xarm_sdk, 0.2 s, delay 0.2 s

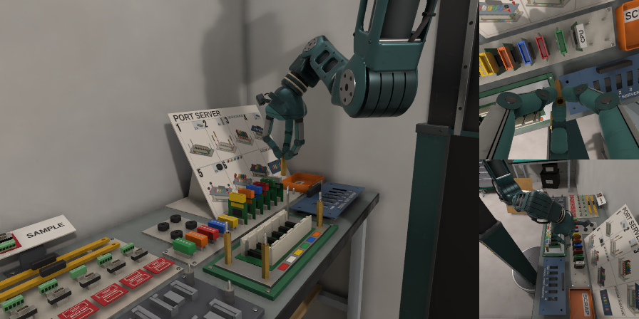R 39 -390 164, -3 -15 -99, -98 22 -1, 7, tips 0 -11 151, 11 6 151, -10 6 151. Base. Camera 415 270 320, -35 -91 -22, -93 37 -3
arm.set_servo_cartesian([39.2, -389.7, 163.6, -179.5, -9.0, -102.8])
arm.set_gripper_position(38)
arm.move_thumb(0.0, -11.1, 151.3)
arm.move_index(10.5, 6.1, 151.5)
arm.move_middle(-10.1, 5.8, 151.1)
base.move(0.0, 0.0, 0.0)

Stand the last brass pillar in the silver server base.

arm.set_servo_cartesian([55.1, -339.8, 161.2, -179.5, -8.8, -102.9])
arm.set_gripper_position(0)
arm.move_thumb(0.0, 1.9, 144.3)
arm.move_index(-7.8, -4.5, 139.1)
arm.move_middle(7.3, -3.6, 139.7)
